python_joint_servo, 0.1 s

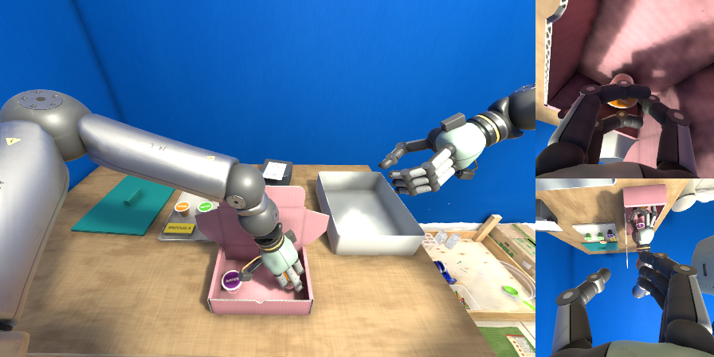R joints 135 52 -130 91 -31 70 -24, 549 -182 306, -13 81 -57, -99 -17 -1, 42, tips 0 -31 145, 23 29 147, 0 29 147, -23 29 147. L joints 112 26 -114 122 -52 2 46, 448 14 39, 10 -28 -96, 76 64 -11, 41, tips 0 25 144, 23 18 116, 0 -35 148, -23 19 115. Torso joints 673. Base. Camera 142 13 556, 80 13 -59, 17 -99 0
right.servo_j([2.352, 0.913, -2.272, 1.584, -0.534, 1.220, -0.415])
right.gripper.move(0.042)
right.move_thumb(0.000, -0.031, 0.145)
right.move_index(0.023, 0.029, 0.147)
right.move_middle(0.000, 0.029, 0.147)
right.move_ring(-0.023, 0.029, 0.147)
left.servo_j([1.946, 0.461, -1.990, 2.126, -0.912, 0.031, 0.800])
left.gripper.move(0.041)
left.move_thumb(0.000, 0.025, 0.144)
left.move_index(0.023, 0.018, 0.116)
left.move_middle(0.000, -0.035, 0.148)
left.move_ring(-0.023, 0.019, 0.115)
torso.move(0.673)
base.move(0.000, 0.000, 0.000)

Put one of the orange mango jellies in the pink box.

right.move_index(0.023, 0.029, 0.146)
right.move_middle(0.000, 0.029, 0.146)
right.move_ring(-0.023, 0.029, 0.146)
left.servo_j([1.947, 0.462, -1.990, 2.122, -0.912, 0.035, 0.797])
left.gripper.move(0.027)
left.move_thumb(0.000, 0.022, 0.144)
left.move_index(0.023, 0.019, 0.116)
left.move_middle(0.000, -0.032, 0.147)
left.move_ring(-0.023, 0.019, 0.116)
